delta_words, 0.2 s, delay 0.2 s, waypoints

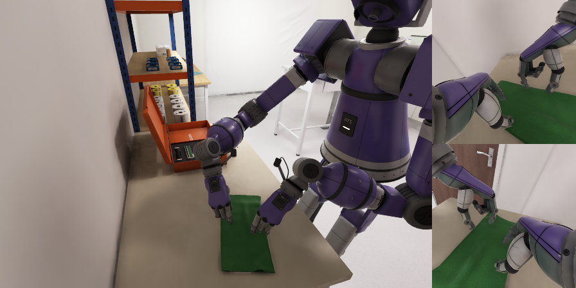R 41 552 497, 30 95 2, 1 1 -100, 25, tips 15 19 124, 15 74 125, 6 44 74, -10 40 66. L 125 547 447, -25 96 12, 66 7 75, 25, tips 15 -19 125, 15 -75 126, 6 -44 74, -10 -40 66. Base. Camera 599, 0 50 86, 100 1 0

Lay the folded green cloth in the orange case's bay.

R left 12 down 8 near 12 ccw 3 tipright 2 close 1t500500500i500500500m500500499r500500500 L right 2 down 5 away 17 tipaway 3 ccw 17 tipleft 1 close 1t500500500i500501499m500500500r500500499 B500500500
